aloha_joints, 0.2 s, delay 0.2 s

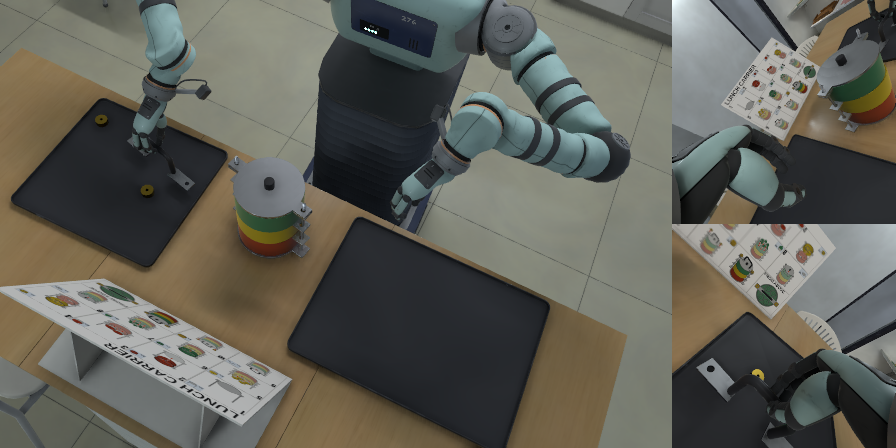R joints 105 95 -101 120 -140 62 -119, 543 -347 94, 0 0 -100, 97 -23 0, 6, tips 13 30 104, 20 49 105, 5 48 105. L joints 76 70 -31 119 107 -100 66, 531 184 225, 1 0 -100, -89 45 -1, 22, tips 13 -22 105, 21 -56 105, 6 -57 106. Torso joints 136. Base. Camera 1118 222 1125, -48 -13 -87, -40 91 8
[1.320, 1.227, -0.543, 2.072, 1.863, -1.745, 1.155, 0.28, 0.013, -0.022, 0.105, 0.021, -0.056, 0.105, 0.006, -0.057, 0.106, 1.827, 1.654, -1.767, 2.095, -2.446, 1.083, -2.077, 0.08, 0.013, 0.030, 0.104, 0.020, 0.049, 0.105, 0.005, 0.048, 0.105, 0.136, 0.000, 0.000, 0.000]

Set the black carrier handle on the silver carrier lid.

[1.319, 1.228, -0.542, 2.073, 1.863, -1.744, 1.155, 0.28, 0.013, -0.021, 0.105, 0.021, -0.056, 0.105, 0.006, -0.056, 0.106, 1.899, 1.693, -1.728, 2.101, -2.357, 1.157, -2.192, 0.00, 0.014, 0.043, 0.099, 0.019, 0.043, 0.103, 0.004, 0.042, 0.102, 0.136, 0.000, 0.000, 0.000]
